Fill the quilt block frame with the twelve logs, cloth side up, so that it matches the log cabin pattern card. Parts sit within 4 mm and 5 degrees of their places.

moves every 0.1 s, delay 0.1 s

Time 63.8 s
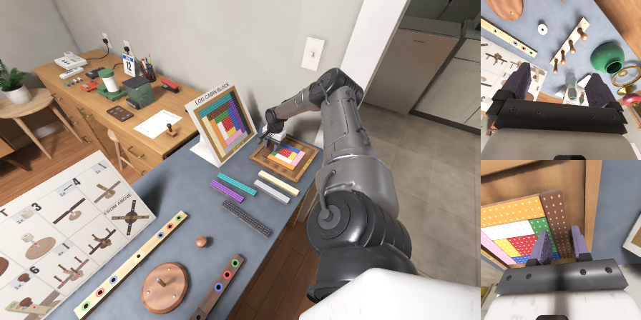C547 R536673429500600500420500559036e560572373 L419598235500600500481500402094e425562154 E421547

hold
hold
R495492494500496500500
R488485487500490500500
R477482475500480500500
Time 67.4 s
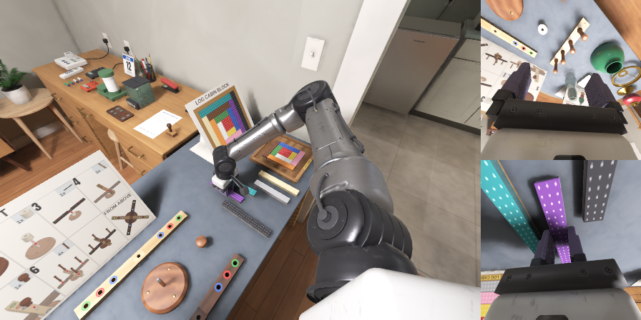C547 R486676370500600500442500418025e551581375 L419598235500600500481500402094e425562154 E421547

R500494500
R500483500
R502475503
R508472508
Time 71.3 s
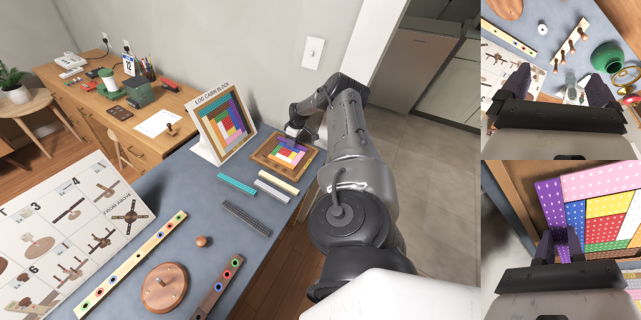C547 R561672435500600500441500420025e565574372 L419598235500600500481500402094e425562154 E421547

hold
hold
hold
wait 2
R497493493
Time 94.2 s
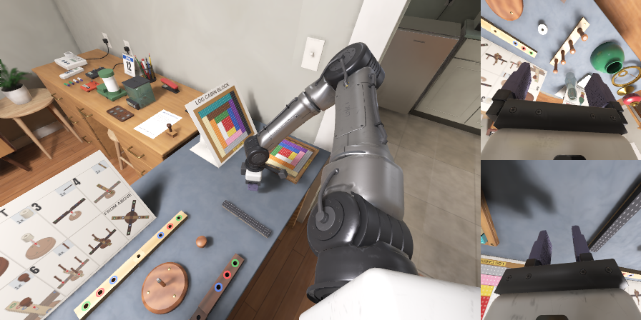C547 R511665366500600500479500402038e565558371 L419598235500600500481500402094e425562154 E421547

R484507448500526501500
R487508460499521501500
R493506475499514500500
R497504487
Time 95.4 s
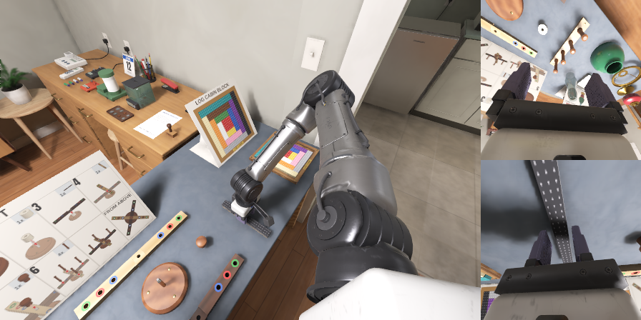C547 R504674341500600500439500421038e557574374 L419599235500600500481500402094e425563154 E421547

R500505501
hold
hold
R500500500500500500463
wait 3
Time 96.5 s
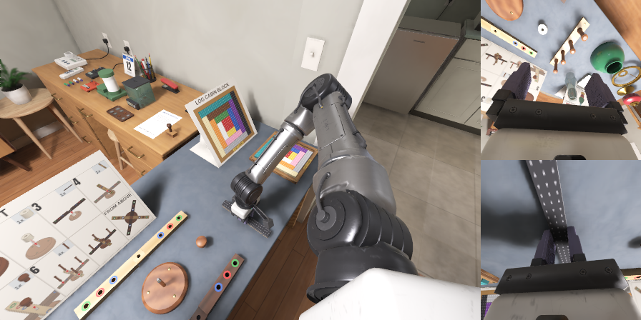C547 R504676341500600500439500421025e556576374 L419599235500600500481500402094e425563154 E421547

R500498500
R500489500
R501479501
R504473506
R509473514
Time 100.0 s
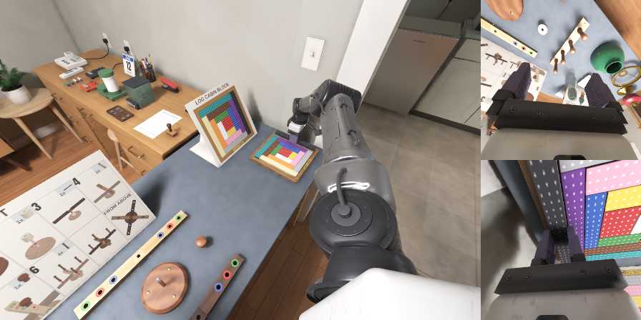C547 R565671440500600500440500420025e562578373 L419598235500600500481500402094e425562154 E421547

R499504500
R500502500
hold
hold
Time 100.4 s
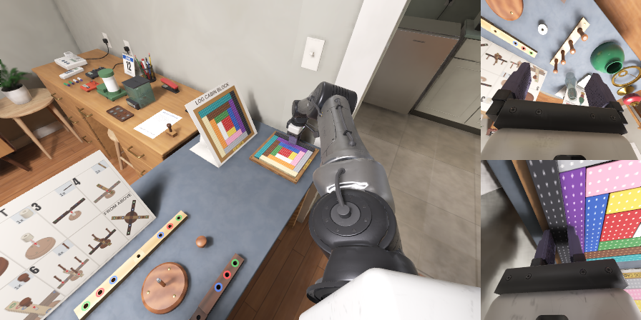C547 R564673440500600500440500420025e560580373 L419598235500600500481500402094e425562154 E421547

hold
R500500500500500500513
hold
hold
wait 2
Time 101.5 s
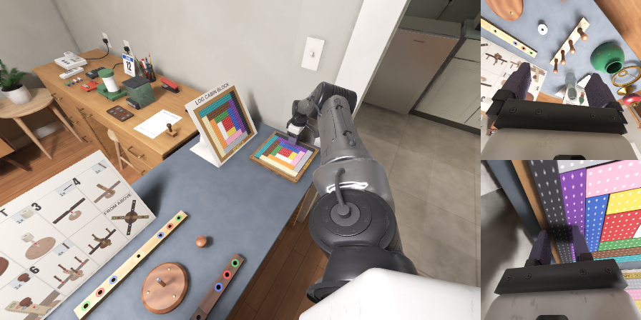C547 R565673440500600500440500420038e560580373 L419598235500600500481500402094e425562154 E421547

R504469487500500501540
R505457479499500501540
R508448470500500500540e543444478
R508447464500500500540
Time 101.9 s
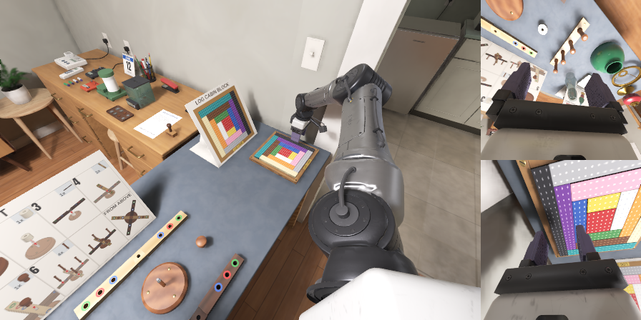C547 R566662435500600500440500420050e574568369 L419598235500600500481500402094e425562154 E421547

R507453463500500500535
R506463466
R504477476
R503488487
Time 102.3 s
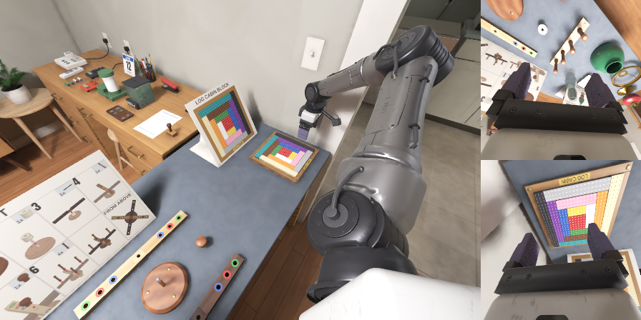C547 R569641419501600501440501420089e586546358 L419598235500600500481500402094e425562154 E421547

R501496495
R501499498
hold
hold
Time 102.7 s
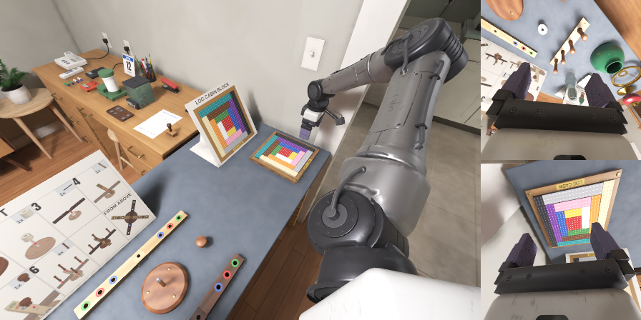C547 R570639417500600500440500420094e588542356 L419598235500600500481500402094e425562154 E421547

hold
hold
hold
hold
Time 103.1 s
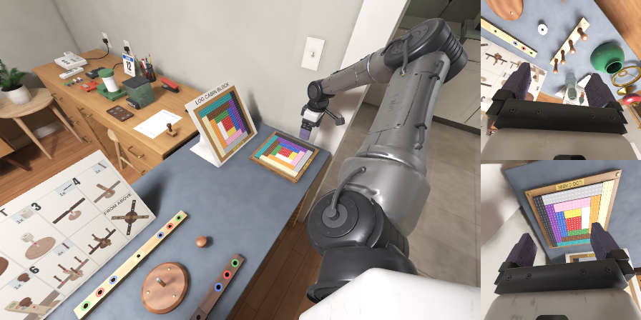C547 R570639417500600500440500420094e588542356 L419598235500600500481500402094e425562154 E421547

hold
hold
hold
hold
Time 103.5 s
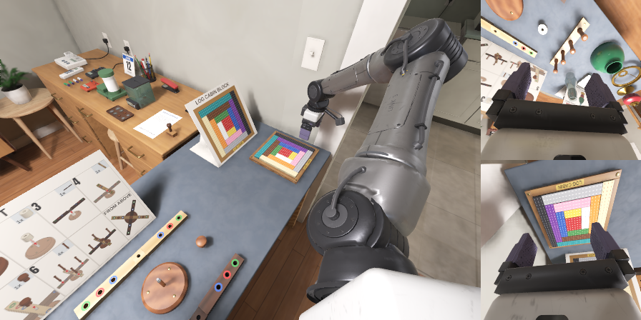C547 R570639417500600500440500420094e588542356 L419598235500600500481500402094e425562154 E421547

done
